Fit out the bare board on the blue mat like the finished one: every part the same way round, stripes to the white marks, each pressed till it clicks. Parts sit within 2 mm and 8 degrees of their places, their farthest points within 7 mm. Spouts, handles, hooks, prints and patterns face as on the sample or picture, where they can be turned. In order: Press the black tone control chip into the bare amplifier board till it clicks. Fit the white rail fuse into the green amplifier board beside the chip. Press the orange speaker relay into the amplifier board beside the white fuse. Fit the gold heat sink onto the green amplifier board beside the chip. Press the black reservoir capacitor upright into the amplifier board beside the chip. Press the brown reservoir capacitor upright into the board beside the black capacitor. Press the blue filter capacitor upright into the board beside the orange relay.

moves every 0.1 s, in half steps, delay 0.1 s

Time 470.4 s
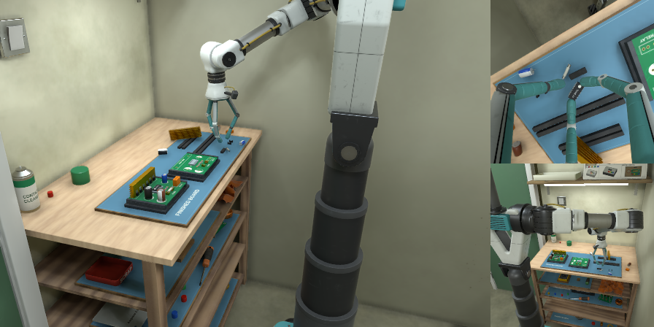C525 R480622577508600503404509475030t500481699i520509699m480510699e554508594

R444482379503548497500e417512480
R444482379503546497500e411514475
R447484382501544496500e414514472
R448486389503542497500e416514468
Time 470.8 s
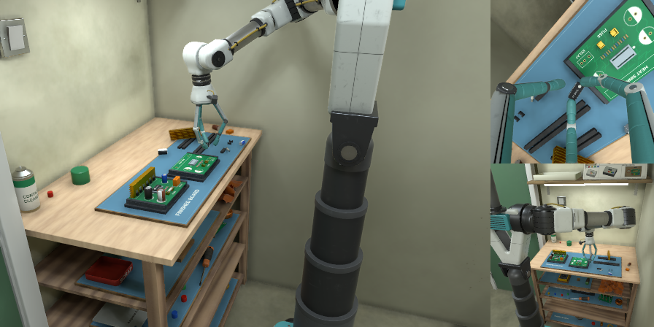C525 R471620556510599502401510503030t500481699i520509699m480510699e539510591

R460500410501536499500e433514471
R471514433501526499500
R485524462500516500500
R495528483
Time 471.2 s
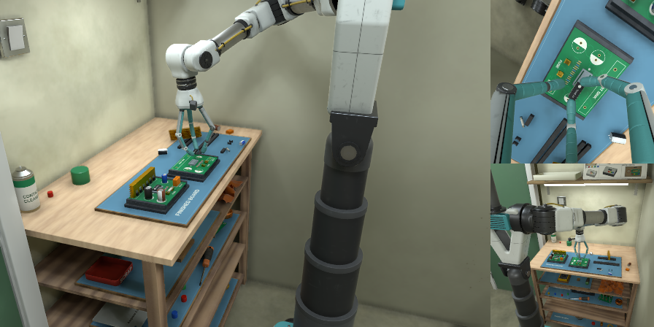C525 R464620539512599501404512525030t500481699i520509699m480510699e526512585

R500520494
hold
hold
hold
